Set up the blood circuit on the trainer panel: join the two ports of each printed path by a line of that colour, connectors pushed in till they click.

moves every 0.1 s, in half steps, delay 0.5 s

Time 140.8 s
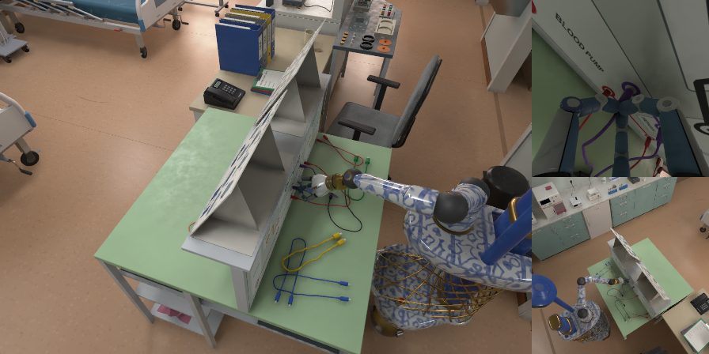C549 R534770465430564532508463593001t500492632i506503629m493507633e634701394

hold
R495502501
hold
hold
hold
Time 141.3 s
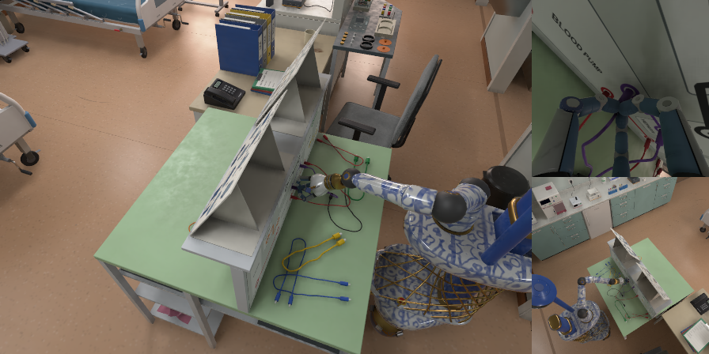C549 R533770465430564532508463593001t500491632i506503628m492507633e633702395

R498502499t500514490m518487483
R501502498t500509492i493496494m513490487
R504500498t500499497i502501500m501496495
R508500495t500490500i509505503m492501499
R513498494t500489501i510506504m490503500
R516494493t500490502m489503501
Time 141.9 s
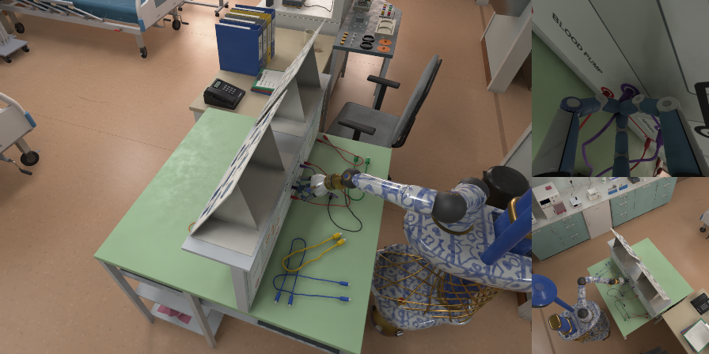C549 R534770465430564532508463593001t500492633i506503629m493507633e633702394

R520492493t500496501
R527488490499500502500t500499500m498501500
R544482482
R558482477m501500500
R567488475
